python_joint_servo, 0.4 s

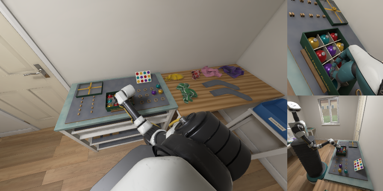R joints 16 4 93 4 -72 0, 532 -253 74, 0 0 -100, 100 0 0, 1, tips 16 35 124, 16 57 125, 7 45 63, -10 42 56, -22 41 51. Torso joints 447. Base. Head -42 49. Camera 50 -56 717, 49 -44 -75, -67 -74 0
arm.servo_j([0.283, 0.068, 1.618, 0.069, -1.257, 0.000])
arm.gripper.move(0.001)
arm.move_thumb(0.016, 0.035, 0.124)
arm.move_index(0.016, 0.057, 0.125)
arm.move_middle(0.007, 0.045, 0.063)
arm.move_ring(-0.010, 0.042, 0.056)
arm.move_little(-0.022, 0.041, 0.051)
torso.move(0.447)
base.move(0.000, 0.000, 0.000)
head.move(-0.732, 0.851)

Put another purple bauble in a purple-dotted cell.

arm.servo_j([0.287, 0.073, 1.643, 0.073, -1.287, 0.002])
arm.gripper.move(0.007)
arm.move_thumb(0.016, 0.030, 0.124)
arm.move_index(0.015, 0.062, 0.126)
arm.move_ring(-0.011, 0.042, 0.057)
arm.move_little(-0.021, 0.041, 0.052)
